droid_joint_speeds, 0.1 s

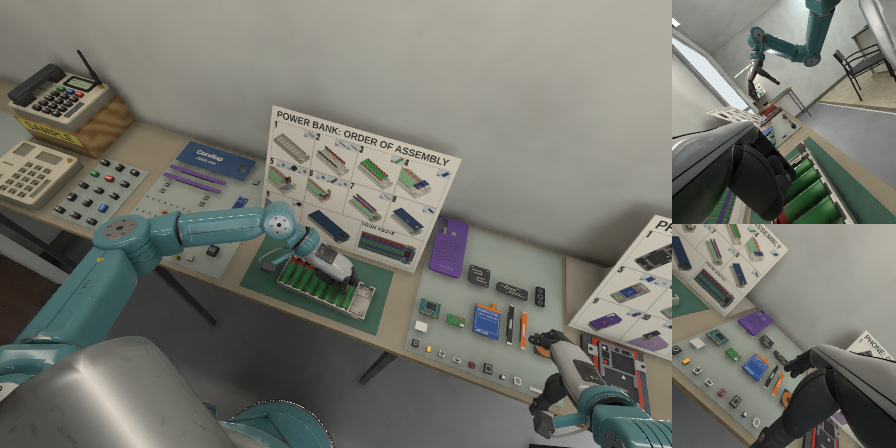R joints 8 59 36 130 67 -100 19, 399 -430 1007, 0 0 -100, 100 0 0, 96, tips 15 -12 123, 21 106 124, 4 106 125. L joints 79 24 -80 88 112 -48 -46, 465 -57 898, -11 -32 -94, 5 94 -33, 0, tips 21 -44 80, 17 -47 124, 6 -43 75. Torso joints 253. Base. Camera 202 -95 1620, 50 13 -86, 33 -94 5

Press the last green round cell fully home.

[0.00, 0.00, 0.01, 0.02, 0.00, -0.01, 0.01, 0.00, 0.000, 0.000, 0.000, 0.000, 0.000, 0.000, 0.000, 0.000, 0.000, -0.06, -0.11, -0.03, -0.07, -0.07, 0.06, 0.01, 1.00, 0.000, 0.000, 0.000, 0.007, 0.011, 0.002, 0.000, 0.000, 0.000, 0.000, 0.000, 0.000, 0.00]
